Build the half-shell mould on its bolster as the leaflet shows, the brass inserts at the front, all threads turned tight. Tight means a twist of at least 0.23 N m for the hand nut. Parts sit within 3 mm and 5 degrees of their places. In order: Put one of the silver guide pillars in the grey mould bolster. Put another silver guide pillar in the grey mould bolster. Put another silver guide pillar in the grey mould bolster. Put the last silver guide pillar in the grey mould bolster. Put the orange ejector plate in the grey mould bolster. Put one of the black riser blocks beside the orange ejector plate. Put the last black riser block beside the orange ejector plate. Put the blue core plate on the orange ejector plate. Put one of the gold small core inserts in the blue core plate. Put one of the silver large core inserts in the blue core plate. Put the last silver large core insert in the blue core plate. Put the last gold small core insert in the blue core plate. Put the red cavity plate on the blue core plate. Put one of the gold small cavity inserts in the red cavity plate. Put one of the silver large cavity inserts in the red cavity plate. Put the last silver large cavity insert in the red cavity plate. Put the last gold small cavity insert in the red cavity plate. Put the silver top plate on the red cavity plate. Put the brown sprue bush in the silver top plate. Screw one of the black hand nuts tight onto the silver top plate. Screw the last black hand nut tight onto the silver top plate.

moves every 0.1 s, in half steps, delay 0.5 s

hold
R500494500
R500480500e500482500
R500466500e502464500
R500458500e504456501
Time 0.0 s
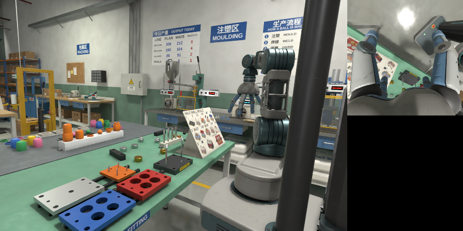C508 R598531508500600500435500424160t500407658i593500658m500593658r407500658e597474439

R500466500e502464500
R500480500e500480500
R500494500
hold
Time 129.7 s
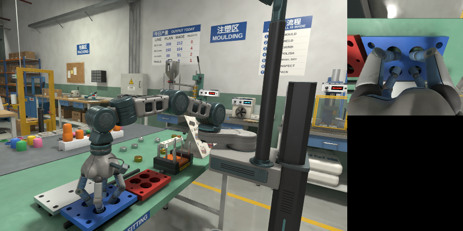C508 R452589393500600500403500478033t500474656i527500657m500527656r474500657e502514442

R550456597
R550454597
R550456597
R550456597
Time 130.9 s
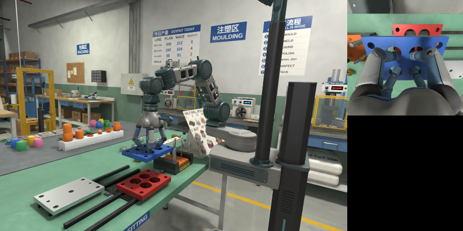C508 R480565450499600500403499478033t500474656i527500657m500526656r474500656e533478494

hold
hold
hold
hold
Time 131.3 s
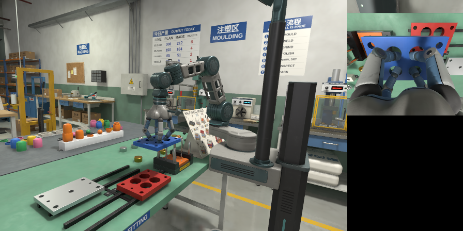C508 R486561461499600500403499478033t500474656i526500657m500526656r474500656e541474503

R508496511
R516496525
R531496549
R542498567
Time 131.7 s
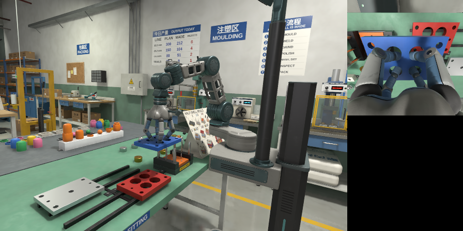C508 R486562461500600500403500478033t500474656i526500657m500526656r474500656e541474503

R549498578
R550498581
R549498578
R548498572t500518491i469499482m501471483
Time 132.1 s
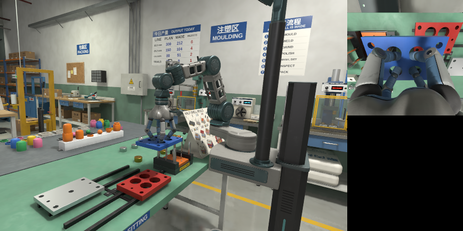C508 R489562466500600500403500478033t500474656i526500657m500527656r474500656e545473506

R536496556
R523498536
R509502518
R503508505
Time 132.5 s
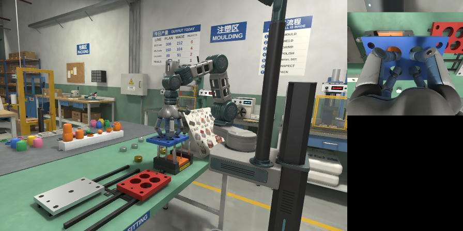C508 R499563483499600500403499478033t500474656i526500657m500526656r474500656e557469516

R500512500
R500514500
Re499506494
hold
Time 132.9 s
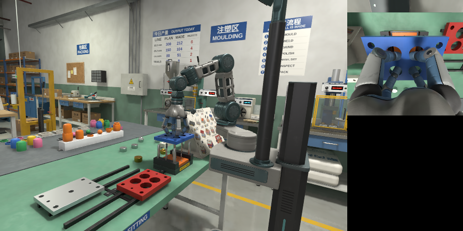C508 R505564491500600500403500478033t500474656i526500657m500526656r474500656e564468520

Rt500518492i469499482m501471483r529499483
R502496500i469499482m501471483r529499483
Ri469499482m501471483r529499483
R502500500i469499482m501471483r529499483
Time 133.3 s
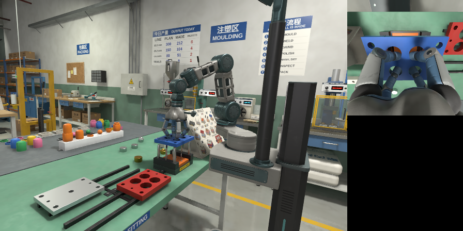C508 R505567491500600500403500478033t500474656i526500657m500526656r474500656e563468519

R500510500i469499482m501471483r529499483
R500524502i469499482m501471483r529499483
R500536500i469499482m501471483r529499483
R502544500i469499482m501471483r529499483
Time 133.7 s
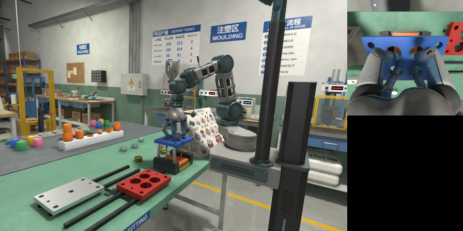C508 R505567491500600500403500478033t500474656i526500657m500526656r474500656e563469519

R502554500t500520490i470500483m500472484
R500556502
R502540502
R502530502
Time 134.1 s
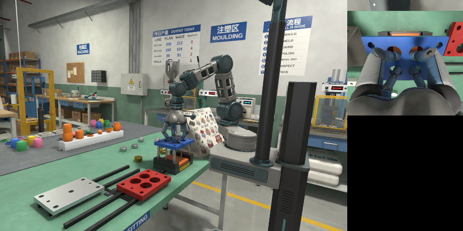C508 R505571491500600500403500478033t500474656i526500656m500526656r474500656e561469518

R500524502
R500514502
hold
hold
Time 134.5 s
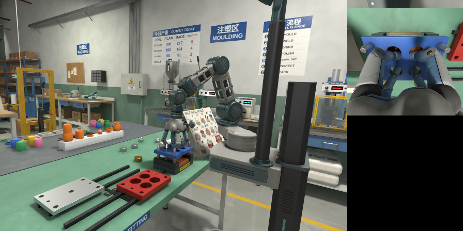C508 R505583491500600500403500478033t500474656i526500656m500526656r474500656e556472515

hold
R502500502t500512495i481500491m500482492r518500492
Rt500502499i497500499m500497499r503500499
Rt500498500i502500500m500502500r498500500
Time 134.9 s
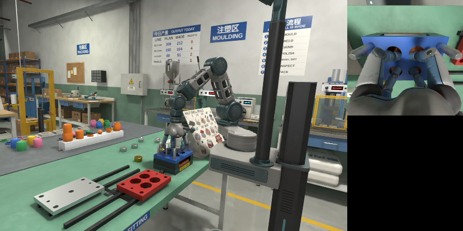C508 R505586491500600500403500478033t500474656i527500657m500527656r474500656e553473514

Ri502500500
Rt500498500r498500500
hold
R502496502m500502500
R502484502i502500500r497500500
R500464500t500498501r497500501
R500438500r499500500
R498424500i501500500r499500500
R495424503t500498501i501500501m500501501r498500501
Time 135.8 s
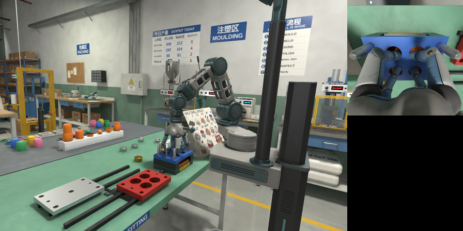C508 R505585491500600500403500478037t500473656i529500657m500529656r473500656e554473514

R484444512i502500501m500502501
R463480529r498500501
R440512545t500499500m500501501
R422530557
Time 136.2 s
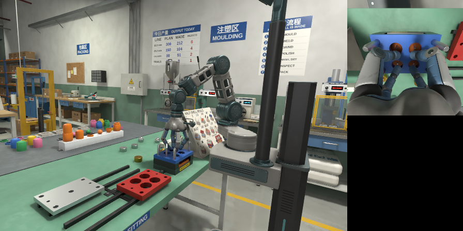C508 R505573491499600500403499478039t500471657i530500656m500529656r471500656e559470517

R419534566
R425538577e439532515
R444540588e454536525
R472542601
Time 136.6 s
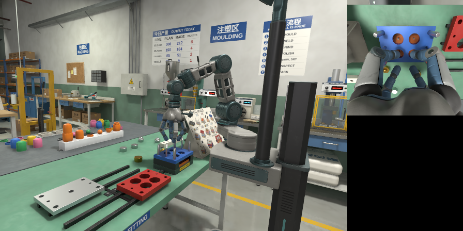C508 R496570498500600500403500478043t500469657i531500657m500531657r469500657e557470519

R499540601
R522536594
R532528578
R530518553
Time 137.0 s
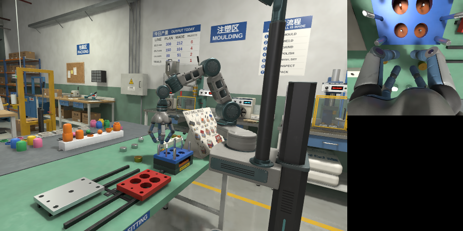C508 R483577512501600500403501478043t500469657i531500657m500531658r469500657e545476522

R517510531
hold
hold
R500500500
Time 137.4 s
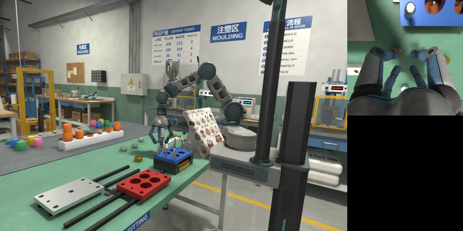C508 R486584533500600500403500478043t500469657i531500657m500531658r469500657e545478529

hold
hold
R500510498t500496500i504500500m500504500r496500500
R501524496t500492500i508500500m500508500r491500500
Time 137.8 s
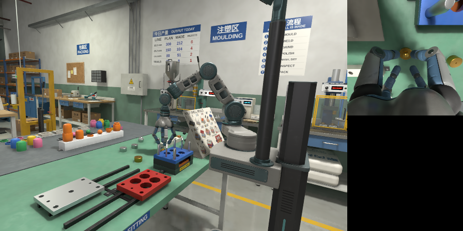C508 R488585536500600500403500478043t500469657i531500657m500531658r469500657e547478531

R501542496r492500500
R499552496t500495500i505500500
R500548498
R500532500
R502516500
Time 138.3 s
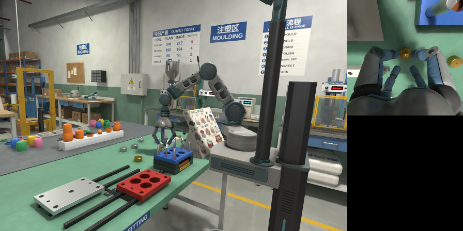C508 R488589535500600500403500478053t500464657i536500657m500536658r464500657e546479531

R500504500500498500500
R500500500
hold
hold
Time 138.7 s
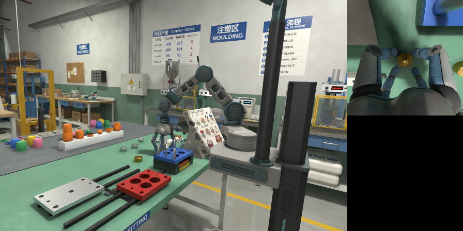C508 R488597535500600500403500478060t500460657i539500657m500539658r461500657e541483531

Rt500512500i488500500m500488500r512500500
hold
Rt500512500i488500500m500487500r512500500
Rt500503499i495500498m500495498r505500498
Rt500510495i485500493m500484492r515500493
Rt500518491i474500486m500472485r527500486
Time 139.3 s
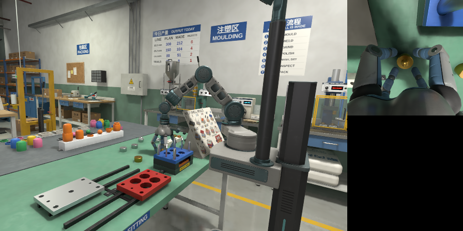C508 R488598535500600500403500477055t500463658i537500658m500537658r462500657e540483531

Rt500521489i469500483m500468482r531500483
Rt500520490m500469483
R498492498
R497484493t500519491
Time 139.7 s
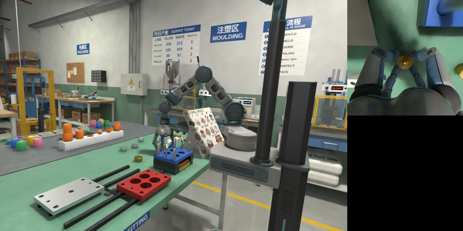C508 R488598535500600500403500477039t500471657i529500657m500529657r471500657e540483531

R486474476
R471466451500502500500
R460458429
R460452417498502502500
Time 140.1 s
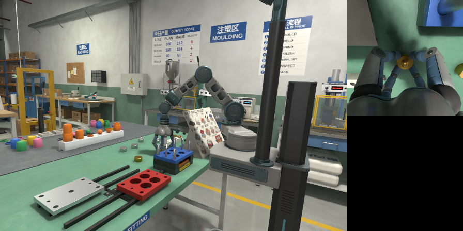C508 R488597535500600500403500477037t500472656i528500657m500528657r472500657e540483531

R477448411
R504446410
R532448412498500502500e542476474
R555450419e560472481
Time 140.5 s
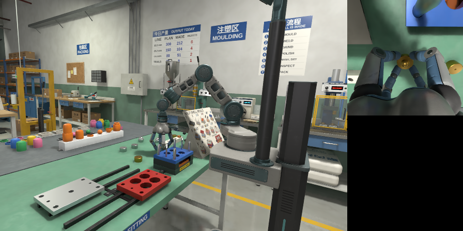C508 R483591526500600500403500478037t500472656i528500657m500528657r472500657e539481527

R568452428e565474486
R574452430498502500500
R574456428
R572460430496500499500
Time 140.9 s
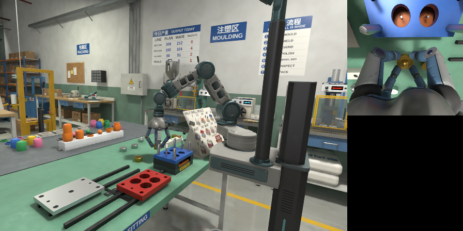C508 R484579505498600499402498478037t500472656i528500657m500528657r472500657e543476520

R562482441
R545516456498500500500
R526538474
R512538488
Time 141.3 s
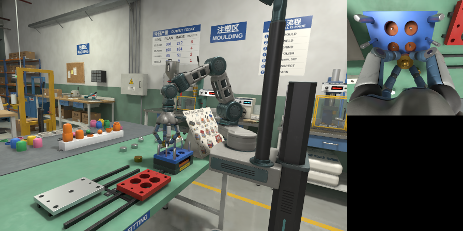C508 R499570490498600498402497479037t500472656i528500657m500528657r472500657e557471518

R505526497
hold
hold
hold
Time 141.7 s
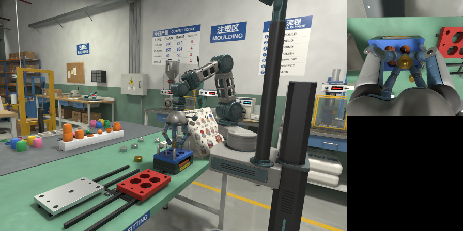C508 R507573482497600497402497479037t500472656i528500657m500528657r472500657e561469516

hold
hold
R500508500
R498518500
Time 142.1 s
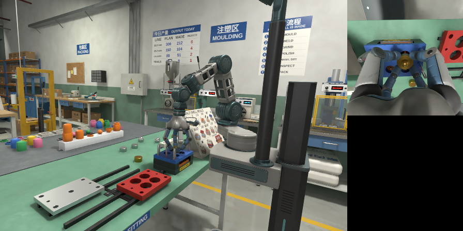C508 R507576482498600497402497479037t500472656i528500657m500528657r472500657e560470515

R498522500
R500520500
R502518502
R500516500
R500508500
hold
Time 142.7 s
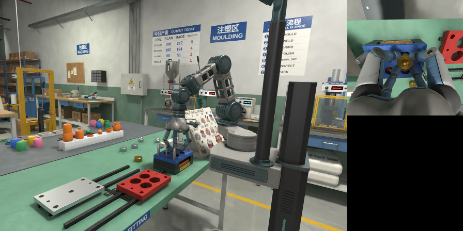C508 R507579482498600497402497479037t500472656i528500657m500528657r472500657e558471514

hold
R500500500t500510496i484500493m500483493r516500493
Rt500499500i501500500m500499500r501500500
Rt500498500i502500500m500502500r498500500
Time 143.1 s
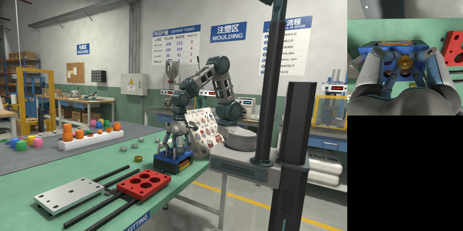C508 R507582482498600497402497479037t500472656i528500657m500528657r472500656e556471513

Rt500496500i504500500m500504500r496500500
Rr496500500
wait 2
Rr498500500
R500494500
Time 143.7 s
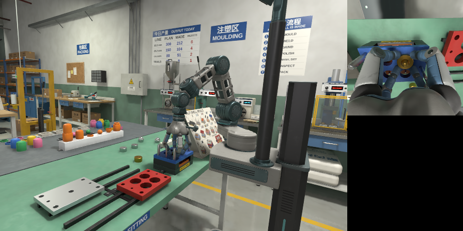C508 R507582482498600497402497479042t500470656i531500657m500531657r470500657e556471513

R500480500
R500458500t500499500i501500500m500502500
R500432500t500498501i502500501r499500501
R494426513t500498501m500502500
R481434533t500498501
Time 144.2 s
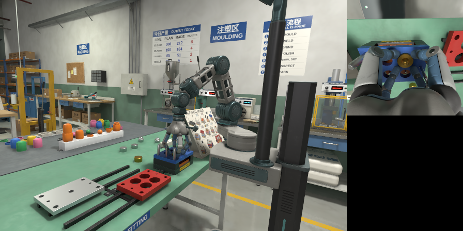C508 R507581482498600497402497479046t500467656i533500657m500533657r466500657e556471513

R466460562i501500500r499500500
R453488584i501500500
R447508597502500498500
R444514601
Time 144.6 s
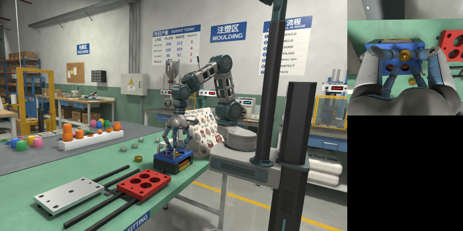C508 R506570483497600496402497479050t500466657i534500657m500535657r465500657e562469517

R448514603
R451514606502500500500
R457514607e471520528
R461514607502500500500e471524532
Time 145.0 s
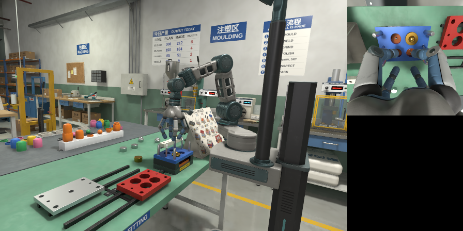C508 R498566498498600497402498479051t500465658i535500658m500535657r464500657e561469521

R467514610502500500500
R470514613
R472514613504500501500
R477512612
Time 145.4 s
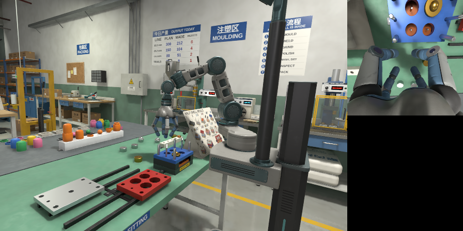C508 R488568520499600497402498479051t500465658i535500658m500535657r464500657e553472526

R479512612502498500500
R478514614
R478514614502500500500
R479514612
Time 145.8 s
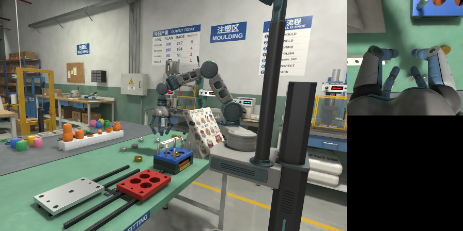C508 R481571544500600498402499478051t500465658i535500658m500535657r464500657e547477534

R479512608504500501500
R480512602
R484510580
R487506555502500500500
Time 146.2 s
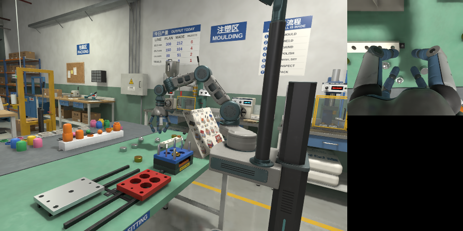C508 R477574567500600498403500478051t500465658i535500658m500535657r464500657e540483544

R493502529
hold
R500500502
hold
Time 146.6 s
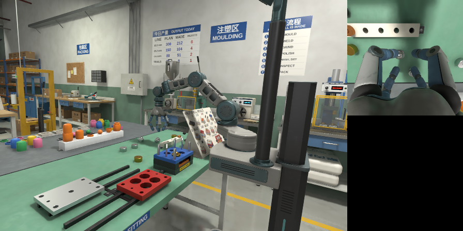C508 R473577590500600499403500478051t500465658i535500658m500535657r464500657e533491553

hold
hold
hold
R500510500t500496500i504500500m500504500r496500500e502508502
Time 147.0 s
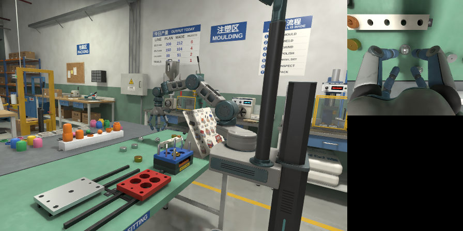C508 R473577592500600500403500477051t500465658i535500658m500535657r464500657e532493555

R500524500e499514504
R502546498m500504500e497518506
R503562496e493522507
R504572499
R504570501
R502554500
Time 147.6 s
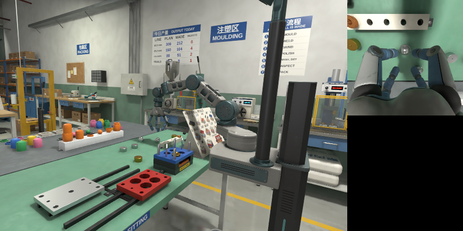C508 R473580592500600500403500478058t500461658i538500658m500538657r461500657e532495555

R500534498
R500516498
hold
hold
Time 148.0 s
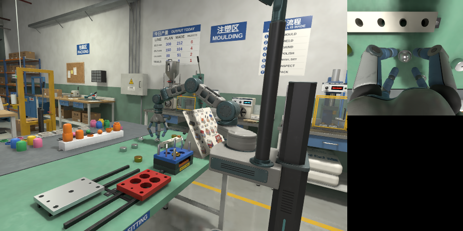C508 R473594592500600500403500478060t500461658i539500658m500540657r460500657e530500557

hold
hold
Rt500506500i493500500m500494500r506500500
Rt500512500i487500500m500488500r512500500
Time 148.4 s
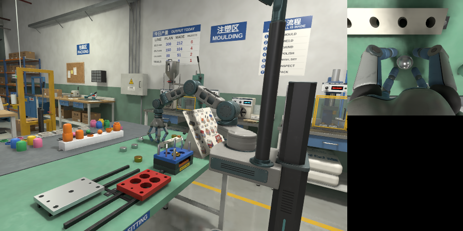C508 R473598592500600500403500478060t500461658i539500658m500540657r460500657e529502558

Rt500512500i487500500m500488500r512500500
Rt500506500i494500500m500490500r510500500
Rm500499500r501500500
Rt500509496i486500494m500488495r513500495
R500500500t500516492i475500487m500477488r523500488
Rt500515493i477500489m500478489r522500489
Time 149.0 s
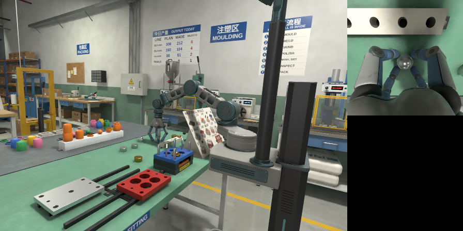C508 R473598592500600500403500478041t500470658i529500658m500531658r469500658e529502558

Rt500515493i477500489m500477489r523500489
R499490494t500516493i476500488m500476488r524500488
R498480484i475500488m500475488r525500488
R495476457t500517493i474500487
R492478432t500517492m500474487r526500487
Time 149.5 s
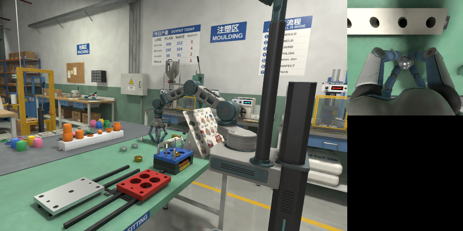C508 R473598592500600500403500478037t500472657i527500657m500529657r471500657e529502558

R490480407500498500500t500519491i471500484m500471485r529500485
R490478397t500521490i468500482m500468483r532500483
R490476393498498500500m500468482
R492476394e509476453
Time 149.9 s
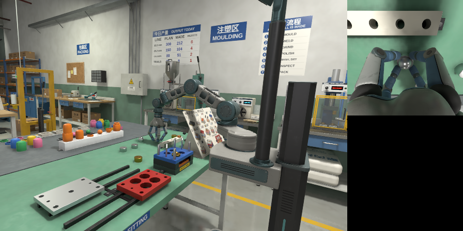C508 R473595586500600500403500478037t500472657i527500657m500529657r471500657e530499555

R496478394r532500482
R502478395498500502500
R506476394
R514476395
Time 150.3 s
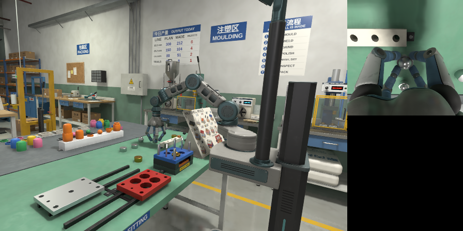C508 R470590565500600500403500477037t500473657i527500657m500529657r471500657e531492545

R522476396498498500500
R528478399
R536478400496500499500
R543476403
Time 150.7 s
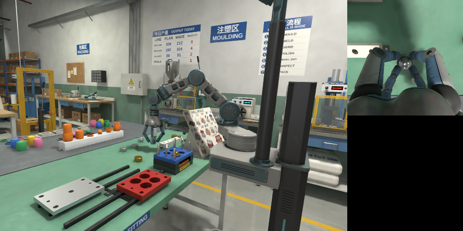C508 R471586543499600499403499477037t500473657i527500657m500528657r471500657e534486535

R549476406498498500500
R553478407
R553478407498498500500
R552478411
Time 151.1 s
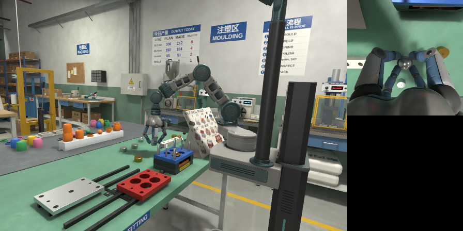C508 R476582524499600498403498476037t500473657i527500657m500528657r471500657e539480526

R549480421498500500500
R541484431
R528494452
R514502474
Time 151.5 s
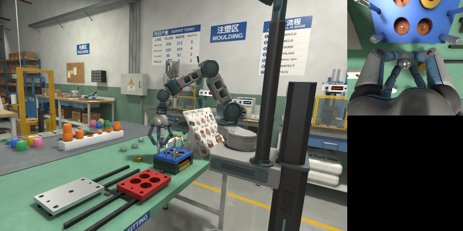C508 R488577502498600497403497475037t500473657i527500657m500528657r471500657e547474520

R505504491
Re504508499
hold
hold
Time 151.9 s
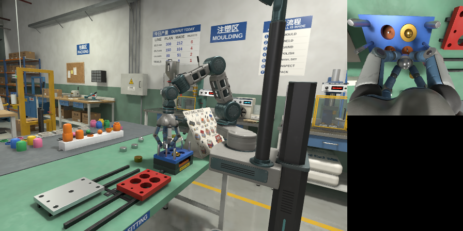C508 R495575490498600497403497475037t500473657i527500657m500528657r471500657e553471516

hold
hold
hold
R500508502
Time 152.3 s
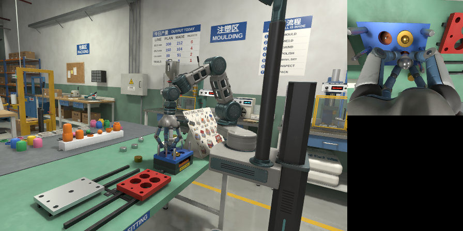C508 R496576489498600497403497475037t500473657i527500657m500528657r471500657e553473516

R500518502
R500524502
R500522500
R498518500
R500514500
